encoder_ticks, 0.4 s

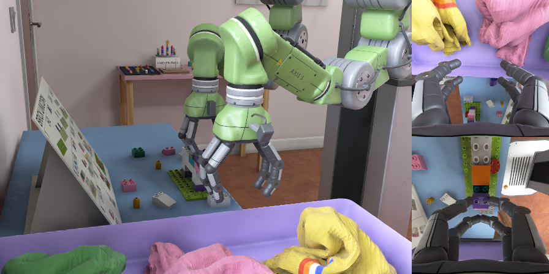R joints -37 -21 72 62 117 151 -25, 391 36 110, 0 0 -100, -100 1 0, 25, tips 19 -19 146, 18 22 146, -18 5 141, -18 -5 141. L joints 22 -26 87 54 115 154 -89, 438 340 150, 0 0 -100, 100 -3 0, 70, tips 18 43 145, 18 -43 145, -18 -43 146, -18 43 146. Torso joints 639. Base. Camera 749 996 460, -34 -90 -29, -94 35 3
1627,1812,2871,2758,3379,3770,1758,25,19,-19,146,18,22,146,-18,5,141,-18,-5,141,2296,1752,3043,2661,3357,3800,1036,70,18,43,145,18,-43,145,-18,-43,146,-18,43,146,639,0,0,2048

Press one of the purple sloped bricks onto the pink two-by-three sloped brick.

1626,1810,2864,2761,3394,3753,1773,10,19,11,131,18,-20,122,-18,-19,126,-18,18,126,2296,1753,3048,2656,3354,3803,1034,70,18,43,145,18,-44,146,-18,-43,146,-18,43,146,637,0,0,2048
